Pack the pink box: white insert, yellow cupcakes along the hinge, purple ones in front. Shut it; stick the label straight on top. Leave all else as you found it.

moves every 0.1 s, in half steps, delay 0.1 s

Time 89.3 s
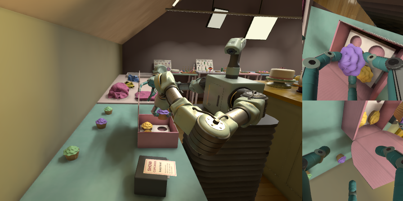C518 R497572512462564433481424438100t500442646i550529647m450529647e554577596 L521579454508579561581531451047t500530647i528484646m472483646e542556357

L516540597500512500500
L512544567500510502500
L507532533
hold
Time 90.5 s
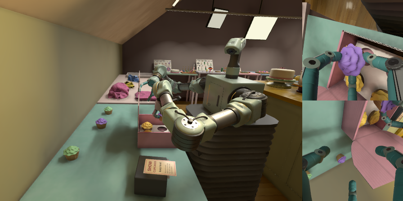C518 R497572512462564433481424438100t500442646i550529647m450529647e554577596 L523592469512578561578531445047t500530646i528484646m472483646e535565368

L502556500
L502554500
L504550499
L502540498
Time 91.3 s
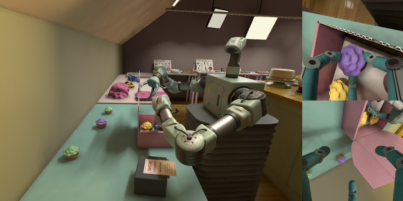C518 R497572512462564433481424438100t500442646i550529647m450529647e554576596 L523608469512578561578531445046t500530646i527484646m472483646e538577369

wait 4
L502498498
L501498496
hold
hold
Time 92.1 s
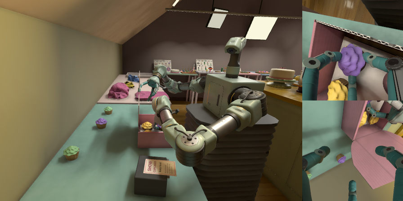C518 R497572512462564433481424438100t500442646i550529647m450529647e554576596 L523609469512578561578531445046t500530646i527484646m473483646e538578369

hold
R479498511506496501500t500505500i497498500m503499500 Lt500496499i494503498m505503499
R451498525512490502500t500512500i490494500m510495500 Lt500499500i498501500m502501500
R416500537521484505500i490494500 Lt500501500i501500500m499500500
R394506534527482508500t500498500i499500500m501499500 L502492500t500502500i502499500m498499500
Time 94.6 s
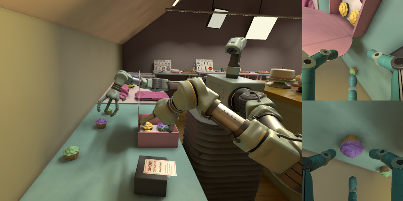C518 R433595485463587467526475407074t500455647i539523646m461523646e513561541 L506566393456564563569569478066t500541647i535480647m464480647e589557326

hold
L503498504
hold
hold
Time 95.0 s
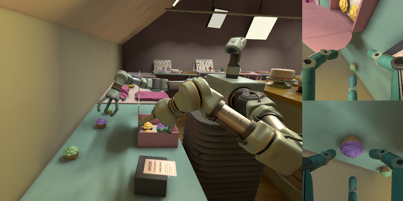C518 R433595485463587467526475407074t500455647i539523646m461523646e513561541 L505566391455564562569569479066t500541647i535480647m464480647e589557326

hold
L501496504
R505496503 L501496506
hold
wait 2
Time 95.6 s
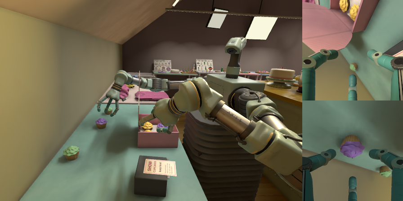C518 R434594485463587467526475407074t500455647i539523646m461523646e513561542 L505565392455564562569569479066t500541647i535480647m464480647e589557326

R492520497
R480542491
R478560487498500500500
R482558485
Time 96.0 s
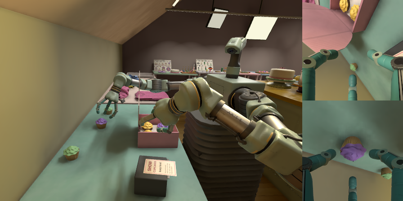C518 R431599484463587467526475407074t500455647i539523646m461523646e513562540 L505565392455564562569569479066t500541647i535480647m464480647e589557326

R486548490
R493536491
R495520497
hold
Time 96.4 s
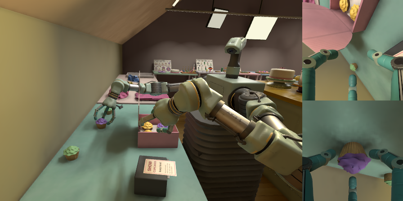C518 R428608481463587466526475407074t500455647i539523646m461523646e513567534 L505565392455564562569569479066t500541647i535480647m464480647e589557326

R502500502
hold
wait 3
Rt500508500i493496500m507496500
Rt500512500i490494500m510494500
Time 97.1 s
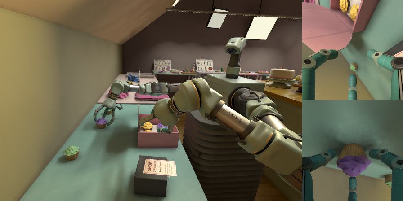C518 R428609481463586466526475407071t500456647i538522646m462522646e513567534 L505565392455564562569569479066t500541647i535480647m464480647e589557326

Rt500512500i490494500m510494500
Rt500512500i490494500m510494500
Rt500499500i501500500m510494500
Rt500503499i497497499m502498499
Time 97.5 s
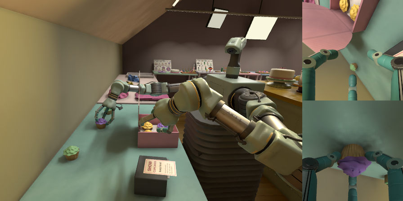C518 R428609481463586466526475407053t500466648i531519647m471517647e513567534 L505565392455564562569569479066t500541647i535480647m464480647e589557326

Rt500507497i492494497m506497497
Rt500509497i489495497m506497497
R502480502m507496497
R502452502
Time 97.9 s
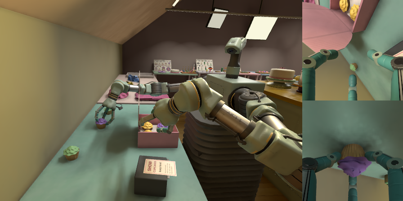C518 R428609481463587466526475407052t500467646i530518646m472517646e513567534 L505566392455564562569569479066t500541647i535480647m464480647e589557326

R510426513500494500500i492494498
R521418531500486500500
R535436558500476500500
R546468576500468500500
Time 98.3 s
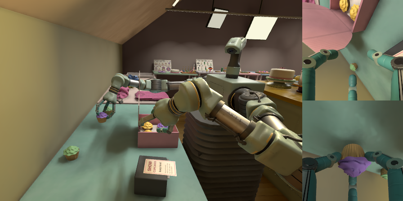C518 R431596486465587464532475409051t500467646i530518646m472516646e513560539 L505566392455564562569569479066t500541647i535480647m464480647e589557326

R555490583500462500500
R558496576500458500500
R552490563500460500500
R542488550500466500500
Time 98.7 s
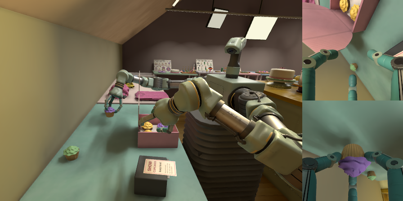C518 R440595499474587457553475419051t500467646i530517646m472516646e517561555 L505565392455564562569569479066t500541647i535480647m464480647e589557326

R527488534500476500500
L502498502
hold
R502496502
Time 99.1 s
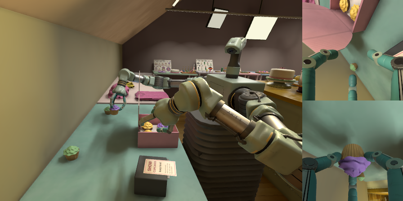C518 R444594503479587455561475425050t500467646i529517646m472516646e518560558 L505566392455564562569569479066t500541647i535480647m464480647e589557326

R502496502
hold
R503494504 L502494502
R502488502e497496490 L502488502e490498503
R502476502e497484490 L502476502e490486503
R504464499e497470492 L502464502e492472503
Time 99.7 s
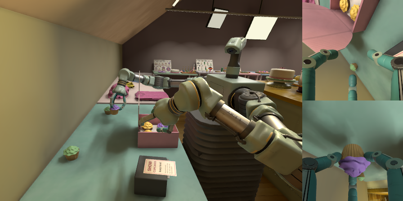C518 R444592503479587455561475425050t500467646i529517646m472516646e518559558 L505565392455564562569569479066t500541647i535480647m464480647e588556326

R504452501e497456494 L502452502e492460503
R504442501e497448494 L504442501e492452503
R502434502e497440492 L502434502e490446503
R502438502e497442492 L502438502e492444503
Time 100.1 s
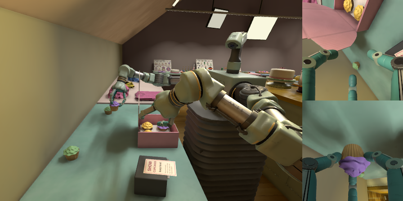C518 R444584503479587455561475425050t500467646i529517646m472516646e518550558 L505556392455564562569569479066t500541647i535480647m464480647e588548326

R502440502e497442492 L502440502e492446503
R502444502e497446492 L502444502e494448501
R502448502e497450492 L502448502e494452501
R502452502e497454492 L502452502e494454501
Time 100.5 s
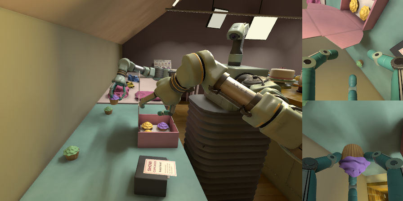C518 R444574503479587455561475425049t500467646i529517646m472516646e518540558 L505546392455564562569569479066t500541647i535480647m464480647e588538326

R502454502e497456492 L502452502e492458503
R502450502e497452492 L502450502e492454503
R504446501e497448494 L502446502e492450503
R504444501e497446494 L502444502e494448503
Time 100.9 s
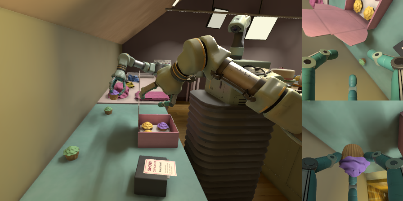C518 R444565503479587455561475425049t500467646i529517646m472516646e518532558 L505537392455564562569569479066t500541647i535480647m464480647e588529326

R504446501e497446494 L502444502e494448501
R502448502e497450492 L502450502e492454503
R502448502e497450492 L502448502e492454503
R502446502e497448492 L502446502e492452503
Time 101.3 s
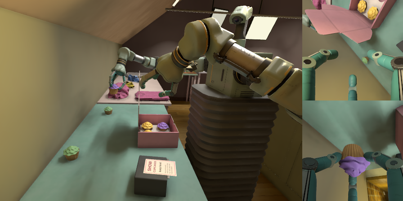C518 R444557503479587455561475425049t500468646i529517646m472516646e518525558 L505529392455564562569569479066t500541647i535480647m464480647e588522326

R502444502e497446492 L502442502e492446503
R504442501t500505499i492496497m506495498e497446492 L502442502e494446501
R505446503e497448492 L504446501e494450501
R504452501e497450492 L502452502e496452501
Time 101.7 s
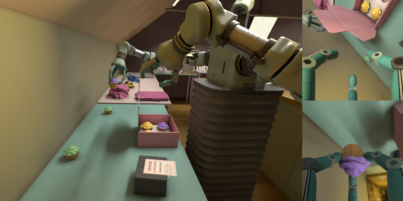C518 R444548503479587455561475425049t500467646i529517646m472516646e518515558 L505520392455564562569569479066t500541647i535480647m464480647e588513326

R502460502e497456494 L503462504e498456502
R502470502498500500500i494495498m507497498e497468492 L503470504e496466501
hold
hold
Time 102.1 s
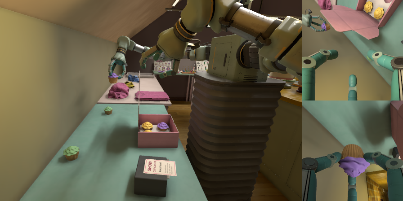C518 R444540503479586454561475425049t500467646i528517646m472515646e518507558 L505512392455564562569569479066t500541647i535480647m464480647e589504326

L502496502
hold
R504492501
R504492501500500500500
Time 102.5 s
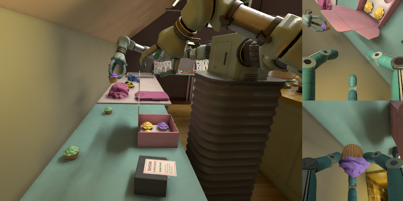C518 R444540503479586454561475425049t500467646i528517646m472515646e519507558 L505512392455564562569569479066t500541647i535480647m464480647e589504326

hold
B495506500
B487517500
B477529499
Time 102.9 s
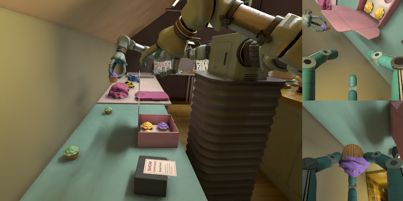C518 R444540503480586454561474425049t500467646i528517646m472515646e521507556 L505512392455564562569569479066t500541647i535480647m464480647e591504324

B470537499
B468540499
B472536500
B480525500
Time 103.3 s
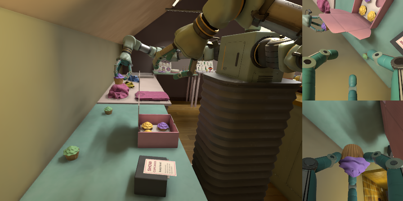C518 R459539488479586454561475425049t500467646i528516646m472515646e535507543 L521511377455564562569569479066t500541647i535480647m464480647e605504310

hold
hold
hold
hold
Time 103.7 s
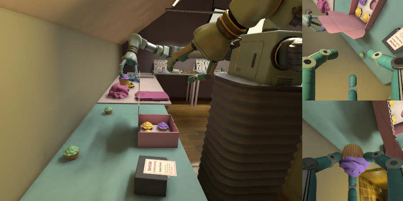C518 R462540485479586454561475425049t500467646i528516646m472516646e537507540 L523512374455564562569569479066t500541647i535480647m464480647e605504308

hold
hold
hold
hold
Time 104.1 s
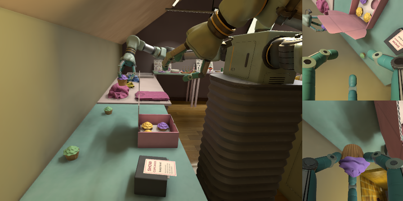C518 R462539485479586454561475425049t500467646i528516646m472516646e537507541 L524511374455564562569569479066t500541647i535480647m464480647e607504308

hold
hold
hold
Ri495495498m506496498
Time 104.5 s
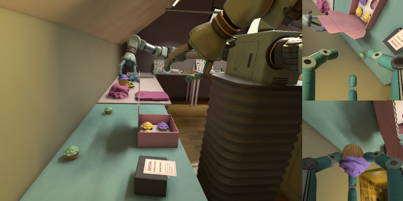C518 R462540485479586454561475425049t500467646i528516646m472515646e537507540 L523512374455564562569569479066t500541647i535480647m464480647e606504308

R511492504
R525480519
R542468538500498500500
R566454561500494500500 L501498504
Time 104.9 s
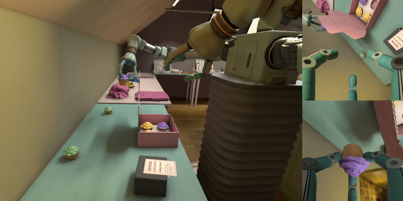C518 R464538487479587454561475425049t500467646i528516646m472515646e539507544 L523512373455564562569569479066t500541647i535480647m464480647e607504308

R587450572500492500500
R607456569500490500500
R621472551500486500500
R624500518500482498500
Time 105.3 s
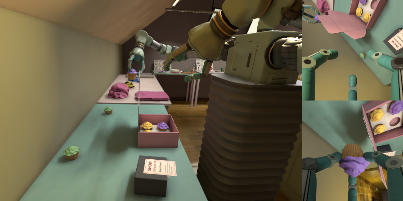C518 R479531498481587454565476428049t500467646i529516646m472515646e549505561 L523512374455564562569569479066t500541647i535480647m464480647e606504308

R619528485500478498500
R604556450500478498500
R589570432500478498500
R575578420498478498500
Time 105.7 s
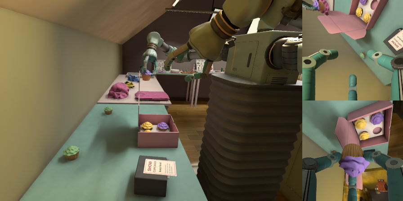C518 R499536495487587452573476436049t500467646i529516646m472515646e556512567 L523512374455564562569569479066t500541647i535480647m464480647e606504308

R569580417498478500500
R564582416498478500500
R562582414500476500500i493497498m505495498
R558584413500472500500
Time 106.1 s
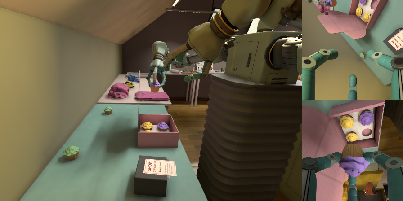C518 R511551480494586450581475447049t500467646i529516646m472515646e555522563 L523512374455564562569569479066t500541647i535480647m464480647e606504308

R554584411500470500500
R546584410500464500500
R540582411500460500500
R528584415500456500500
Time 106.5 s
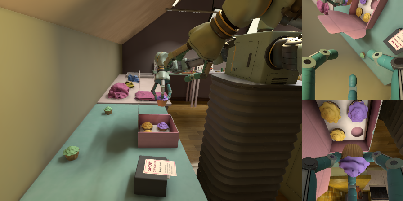C518 R521567464504587450590475464049t500467646i528517646m472515646e550531552 L523512374455564562569569479066t500541647i535480647m464480647e606504308

R523586424500458500500
R516584443498468500500
R511574466498480500500i495495498m506497498
R504546487
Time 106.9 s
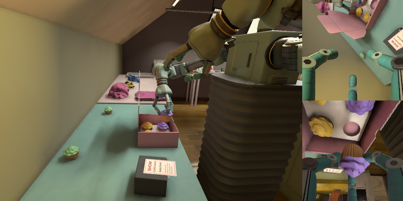C518 R524583451516586452596475486049t500467646i528517646m472515646e547538541 L523512373455564562569569479066t500541647i535480647m464480647e606504308

hold
R502500502500500502500
R502496502
hold
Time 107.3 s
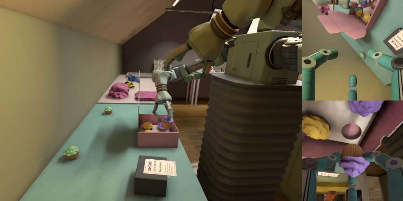C518 R525587450517586453596475488049t500467646i529516646m472515646e548540540 L523512374455564562569569479066t500541647i535480647m464480647e606504308

hold
R500500502
R500516502
R498536502
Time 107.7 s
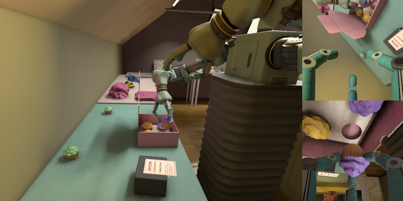C518 R525587449517587453596475488049t500467646i529516646m472515646e548540540 L523512374455564562569569479066t500541647i535480647m464480647e606504308

R498552502
R500556502
R500556502
R502554502
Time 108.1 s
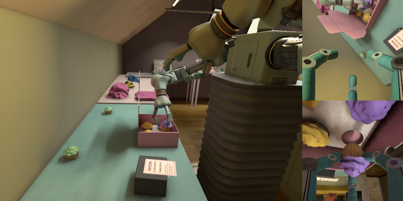C518 R524596449517586453596475488049t500467646i529516646m472515646e550545538 L523512374455564562569569479066t500541647i535480647m464480647e606504308

R502546502
R503538504
R501530504i493497498m506496498
R500526502
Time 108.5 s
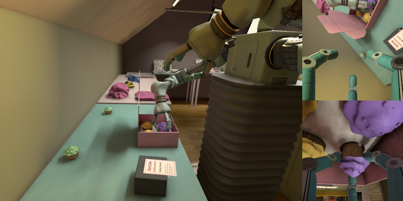C518 R524605449517586453596475488049t500467646i529516646m472515646e552548537 L523512374455564562569569479066t500541647i535480647m464480647e606504308

R502516502
hold
hold
hold
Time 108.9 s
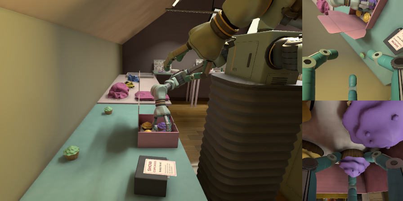C518 R524608449517586453596475488049t500467646i528517646m472515646e552549537 L523512374455564562569569479066t500541647i535480647m464480647e606504308

Rt500505499i496497499m505497499 L494504511497508505500t500496500i497502500m504502500
Rt500502500i499499500m502499500 L485512520493516507500t500495500i496503500
Rt500499500i501500500m499500500 L472520530490526512500t500495500i496503500m505502500
R500492502t500498500i502501500m498501500 L465524535488532514500t500495500i496502500m505503500
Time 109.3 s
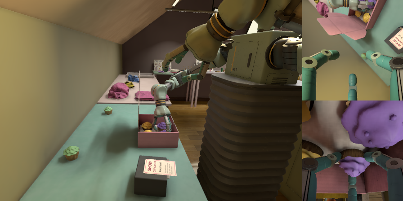C518 R524608450517587453596475488051t500466647i529517646m471516646e552549537 L521514376458564564564571471058t500537647i532482647m468481647e602506309

R500464502t500497500i503502500m497502500 L461526540486536516500t500498500i498501500m502501500
R502428502t500496500i503502500m496502500 L463526540484536516500t500496499i495503499m505503499
R501396510499496504500t500492500i507504500m493505500 L467526537484536516500t500498500i498501500m502501500
R503382522499490508500m494504500 L469524535485536518500t500497499i497502499m504502499
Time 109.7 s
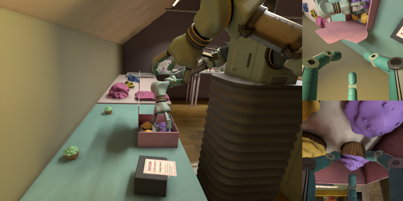C518 R524598450516587453596476489061t500461647i533519646m467518646e550545539 L514519383466567567549573452048t500533646i528484646m472484646e590510315

R500392542496482515500m495503500 L469522535486536518500t500501500i500499500m499500500
R500412559495474521500 L469522535484536516500t500500501i500500501m499500500
R499434573494468525500m499501500 L468520533484536516500t500500501
R497444577492466529500 L470520533484538516500
